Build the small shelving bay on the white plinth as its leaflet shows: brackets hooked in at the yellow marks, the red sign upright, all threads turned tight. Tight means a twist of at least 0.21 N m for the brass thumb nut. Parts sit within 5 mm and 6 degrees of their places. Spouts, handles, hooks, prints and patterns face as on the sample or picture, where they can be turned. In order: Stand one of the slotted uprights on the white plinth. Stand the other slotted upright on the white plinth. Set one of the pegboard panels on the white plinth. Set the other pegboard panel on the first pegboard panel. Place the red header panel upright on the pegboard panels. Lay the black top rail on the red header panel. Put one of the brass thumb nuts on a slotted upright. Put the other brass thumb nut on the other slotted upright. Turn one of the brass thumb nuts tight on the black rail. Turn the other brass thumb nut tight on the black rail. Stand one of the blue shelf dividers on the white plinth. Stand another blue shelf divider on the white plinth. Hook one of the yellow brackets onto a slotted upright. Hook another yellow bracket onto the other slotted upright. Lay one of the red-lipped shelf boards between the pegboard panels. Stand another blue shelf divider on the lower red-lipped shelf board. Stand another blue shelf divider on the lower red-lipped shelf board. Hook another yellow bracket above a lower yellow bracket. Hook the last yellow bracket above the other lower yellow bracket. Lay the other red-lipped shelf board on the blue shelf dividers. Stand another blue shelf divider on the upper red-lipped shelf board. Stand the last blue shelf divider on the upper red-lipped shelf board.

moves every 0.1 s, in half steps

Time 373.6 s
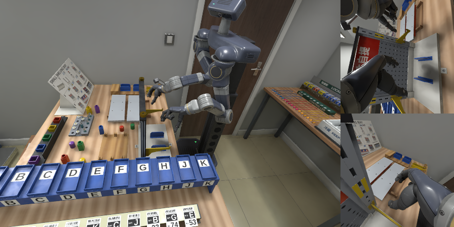C537 R484650482456589488463495593063t515507624i523585626m506586625r490541566l479539560e583615505 L516651422461586467577510437086t515505625i524404626m507402626r491460565l479461560e602653456

R470504572490480505500t500503500i500499500m500499500 L479502543518470494500
R472510569490480505500t500512500i500494500m500497500r500500498l500501498e524526521 L478502547518470494500i500497500
R475516566490480505500t500502500i500499500m500498500r500499500l500501500e518522518 L477502551518472494500
R476520561490482505500t500511499i500494499m500493499r500500498l500500499 L478504553515474495500
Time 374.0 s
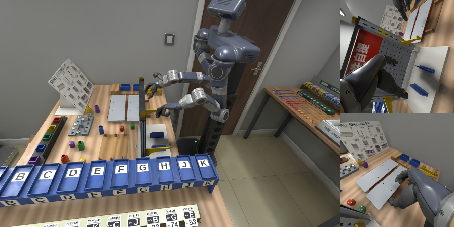C537 R477652496456586474449500586052t515515624i523581626m506582625r490540565l479539559e588621510 L511652432472592471589514457093t515507625i524399625m507400625r491460565l479461560e598655461

R477522554492482503500t500496500i500501500m500501500r500500501l500500501 L480504551514476496500
R483518541495486503500m500501500 L483504541513480498500
R491512529495492503500 L489502528510486498500
R498506514 L497500516
